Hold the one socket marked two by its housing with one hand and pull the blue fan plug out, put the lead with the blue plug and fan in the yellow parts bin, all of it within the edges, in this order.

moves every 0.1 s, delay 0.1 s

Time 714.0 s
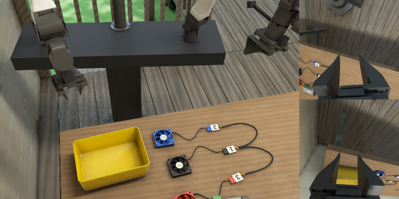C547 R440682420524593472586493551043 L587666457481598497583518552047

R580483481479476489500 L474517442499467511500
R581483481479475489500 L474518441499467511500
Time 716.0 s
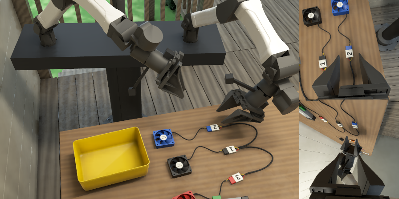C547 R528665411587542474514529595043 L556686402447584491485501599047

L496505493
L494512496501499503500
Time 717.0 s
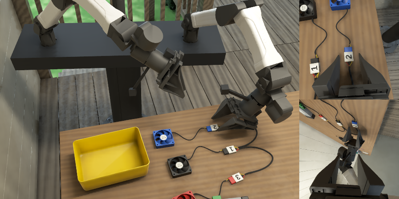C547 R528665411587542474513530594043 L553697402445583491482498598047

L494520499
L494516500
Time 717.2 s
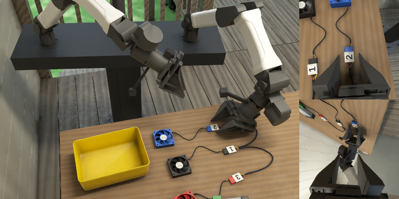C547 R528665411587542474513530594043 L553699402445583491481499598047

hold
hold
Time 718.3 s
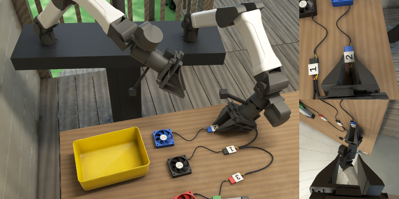C547 R528665411587542474513530594043 L553700400445583489481501598023

R508504500 L496475495495503501500
R507509502501498501500 L494465495493504501500
R506515503503499502500 L492457496491507502500
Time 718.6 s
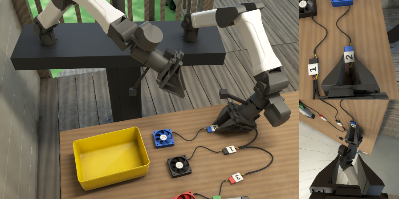C547 R528665411587542474513530594043 L553699401445583489481500598023

R507520501504500503500 L488450497488510504500
R508525500505500503500 L484445499485513506500
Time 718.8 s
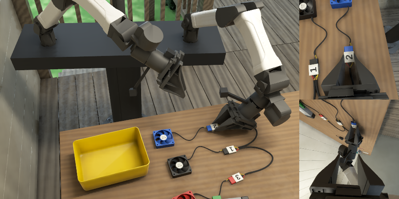C547 R528665411587541474514530594043 L553697401445583490483501598023

R509530499506501504500 L479447500484516509500
R509533498507501504500 L474453503484518512500
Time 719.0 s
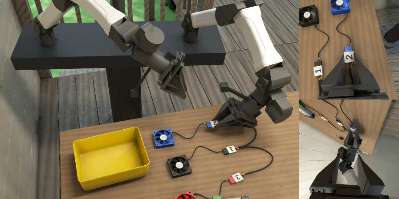C547 R529666410587542474514530594043 L552693401443581489487505599023

R509533497507502505500 L472461505485519514500
R509531497 L471468508486520515500
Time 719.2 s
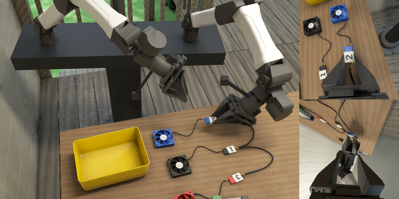C547 R530669409587543475514529595043 L549688401439578488494510599023

R507526497 L472472509487519515500
R505522499 L474475509488518514500
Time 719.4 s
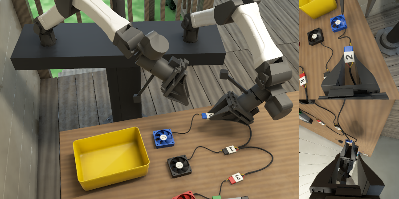C547 R532672408586544475514527595043 L546684402434574489501516599023

R503519500 L477481508490515512500
L481487507493512511500
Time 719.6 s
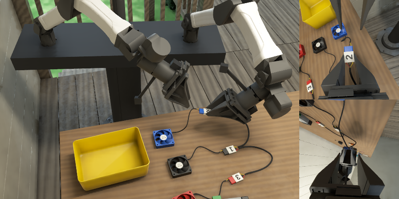C547 R532673408586545475514527595043 L544680403430571490508522597023

hold
hold
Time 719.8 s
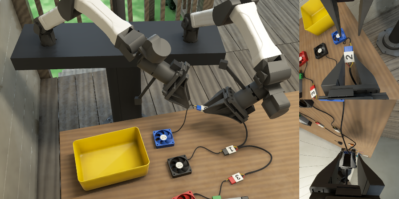C547 R532674408586545475514526595043 L542678404427568491512525596023

hold
hold
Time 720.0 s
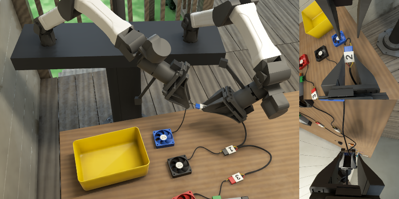C547 R532673408586545475514527595043 L541677405426567492514527595023

L494500499
hold
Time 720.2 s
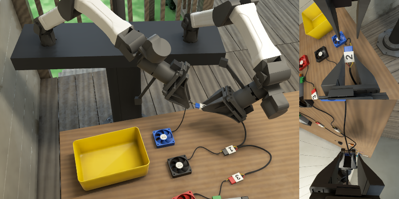C547 R532673408586545475514527595043 L541677405426566492514527595023

R503514502504501502500
R505515505505499502500
R509516506506498501500
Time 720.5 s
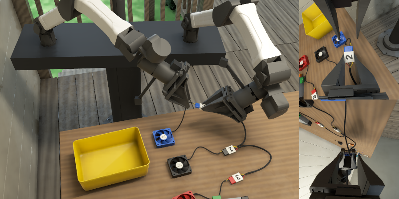C547 R532673408586545475514526595043 L541677405425566492514527595023

R514517506507497500500
R518518506507497499500
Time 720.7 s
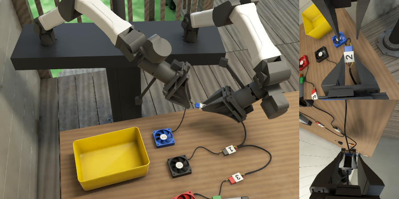C547 R533673407586545475514526596043 L541677405425566492514527595023

R519519505507497499500
R517520506
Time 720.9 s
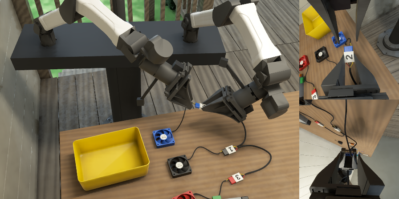C547 R535673407587544476513525596043 L541677405425566492514527595023

R513521506506498502500
R509520507505499503500
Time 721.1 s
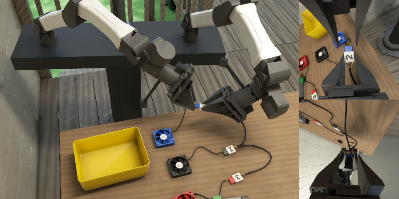C547 R537674406588543477513524596043 L541677405425566492514527595023

hold
hold
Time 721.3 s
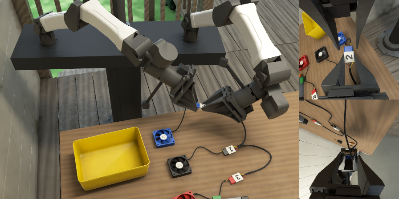C547 R538674406588543478513524596043 L541677405425566492514527595023

R502517507
hold
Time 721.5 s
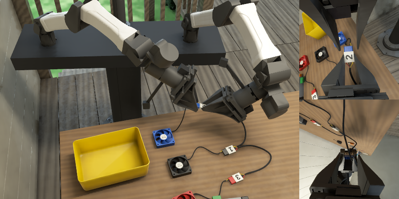C547 R539675406587543478513523596043 L541677405425566492514527595023

R502515505504500502460
R503515505504500502460
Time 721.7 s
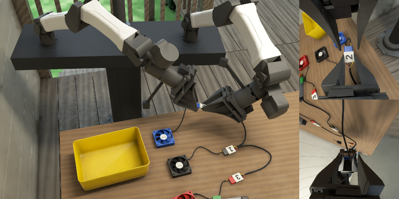C547 R539675406587544478513523597043 L541677405425566492514527595023

R503515505504500502466
R503515506
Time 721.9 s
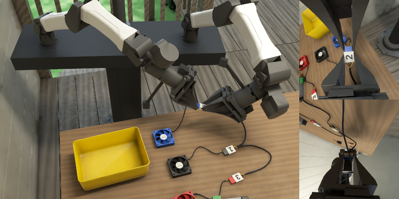C547 R538675406587544478513523596020 L541677405425566492514527595023

hold
hold
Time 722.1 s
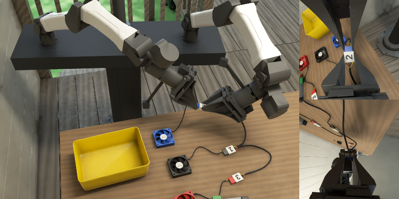C547 R538675405587544477514523596020 L542677405426566492514527595023

R500514503503500502500 L500504497499500501500
R490509494503503503500 L515511494497499495500
R478505485503506505500 L534520491495497488500
R464507477504509508500 L553530488492495482500
R453509473505512511500 L570539484490493475500
R441511468507515514500 L588546482489491469500
R431512463508517516500 L603552479487489465500
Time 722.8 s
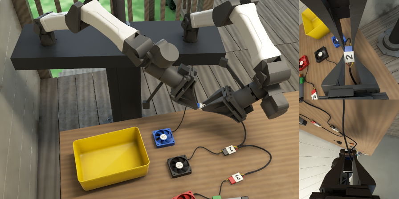C547 R537675405587544477514523596020 L543678405427567491514528595023

R424513461510519519500 L614554478487487462500
R418513459511520520500 L621557477486486459500
R416513458511521521500 L626558477486485458500
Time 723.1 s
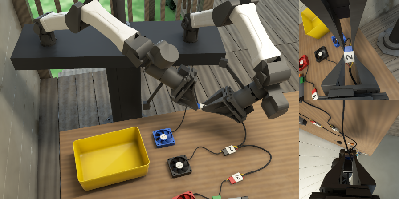C547 R537675404587544476515523596020 L544678405428568491514528595023

R415512457 L628559477486485457500
R415512457 L627559478
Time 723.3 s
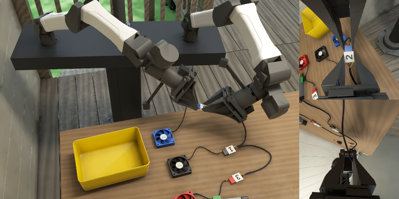C547 R536676404586544476515523596020 L544679405428569490514528595023

hold
hold
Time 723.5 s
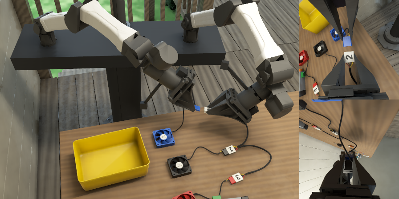C547 R531679402582552475517520596020 L554684402438577484515532594023

R455493476503512509500
hold
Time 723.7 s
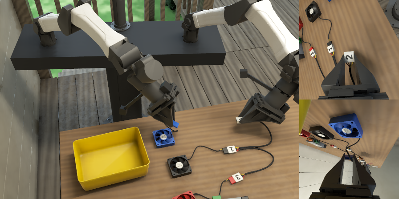C547 R516683391573560467528517594020 L576690401455585472509535593023

hold
hold
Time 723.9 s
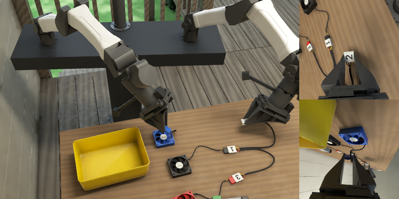C547 R514684391571563467530517594020 L576691400458586472511535593023

hold
hold
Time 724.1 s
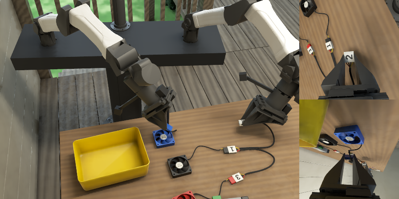C547 R515685393571563468528516595020 L575691400458587473513535593023

hold
R501473497497502496500 L495512503505499501500
R501471494496504494500 L487514508510497503500
R500467491496507492500 L479516510515495506500
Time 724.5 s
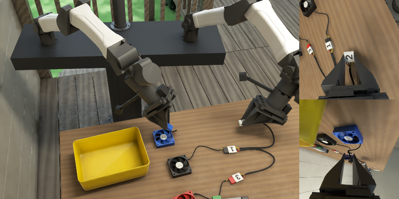C547 R515685393571563468528516595020 L575691400458587473513535593023

R498463489496509490500 L470516511518493508500
R498456487495512488500 L459514511521491512500
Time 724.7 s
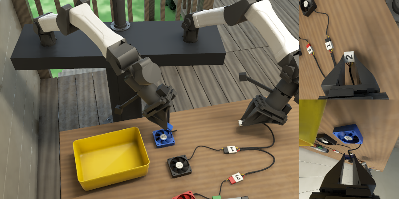C547 R515685393571563467529516594020 L574691400458587474511534594023

R498449485494514485500 L452513509523489515500
R498442484494517482500 L449513509525487516500
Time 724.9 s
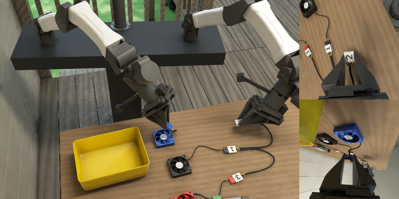C547 R514684392571561465533515593020 L571692400456587478508528596023

R498437483493519480500 L451513508525486516500
R499431482493521477500 L455515508524486515500
